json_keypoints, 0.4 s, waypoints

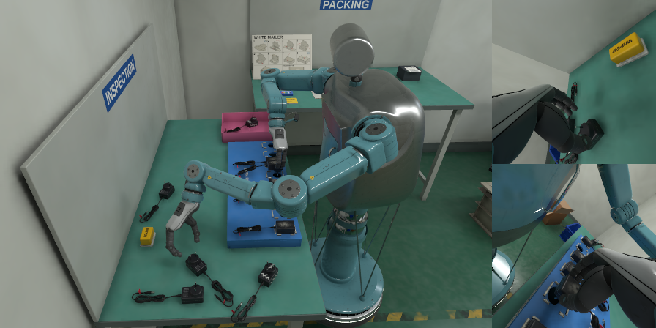R 319 -35 101, 4 1 -100, 0 100 1, 33, tips 16 22 124, 22 70 125, 4 70 125. L 642 352 74, -23 25 -94, -74 -68 0, 55, tips 15 -12 124, 21 -82 125, 4 -82 125. Base. Camera 489 1033 838, -3 -82 -57, -100 4 0
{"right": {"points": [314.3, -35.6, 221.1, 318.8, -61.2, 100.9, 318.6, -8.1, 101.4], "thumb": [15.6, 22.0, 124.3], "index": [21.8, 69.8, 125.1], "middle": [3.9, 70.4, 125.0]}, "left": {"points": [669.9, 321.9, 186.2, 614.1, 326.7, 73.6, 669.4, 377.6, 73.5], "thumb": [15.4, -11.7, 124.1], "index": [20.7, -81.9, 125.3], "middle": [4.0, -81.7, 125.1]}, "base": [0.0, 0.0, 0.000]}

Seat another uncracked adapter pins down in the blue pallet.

{"right": {"points": [315.1, -36.3, 206.3, 319.3, -55.5, 86.4, 319.2, -17.0, 86.4], "thumb": [18.6, 50.3, 116.0], "index": [20.8, 51.2, 119.3], "middle": [4.1, 60.9, 122.0]}, "left": {"points": [660.5, 332.4, 148.2, 604.6, 336.9, 35.6, 660.2, 388.1, 35.4], "thumb": [15.4, -11.4, 124.1], "index": [20.7, -82.9, 125.3], "middle": [4.0, -82.3, 125.0]}, "base": [0.0, -0.1, 0.000]}
